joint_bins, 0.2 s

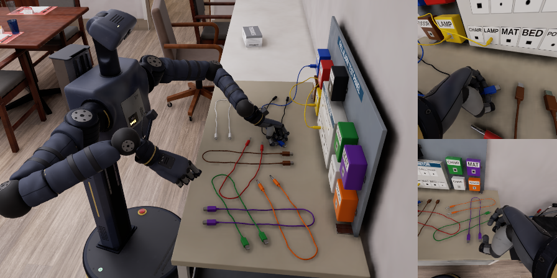R joints 74 86 -54 131 -91 62 -118, 440 -249 224, 3 50 -87, 100 -7 0, 14, tips 18 26 107, 18 67 108, 6 43 75, -10 40 67, -21 39 59. L joints 60 57 -76 106 26 -69 123, 613 294 -3, 40 -30 -86, -60 -80 0, 8, tips 18 -30 106, 18 -63 108, 6 -43 74, -10 -40 66, -21 -39 59. Torso joints 594. Base. Camera 840 -1012 941, -32 76 -57, 93 36 -4

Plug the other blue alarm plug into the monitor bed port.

128 128 128 128 128 128 128 39 128 128 128 128 128 128 128 128 128 128 128 128 128 128 128 128 128 128 128 128 128 128 13 128 128 128 128 132 128 128 128 128 128 128 128 128 128 128 128 128 128 128
